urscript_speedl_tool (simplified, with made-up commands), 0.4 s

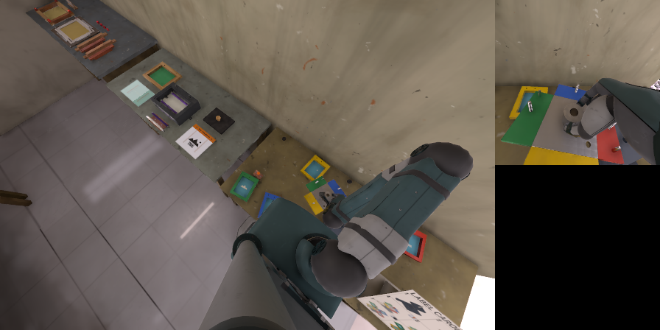R 421 866 162, -11 91 40, 97 1 24, 19, tips 14 22 124, 15 69 125, 6 45 63. Base. Camera 1892, 0 93 36, 100 0 0

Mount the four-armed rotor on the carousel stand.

speedl(in_tool([-0.145, 0.033, -0.065, -0.22, 0.02, 0.48]), a=5)
rq_move(244)
set_thumb([0.000, 0.000, 0.000])
set_index([0.000, 0.000, 0.000])
set_middle([0.000, 0.000, 0.000])
set_base([0.000, 0.000, 0.000])
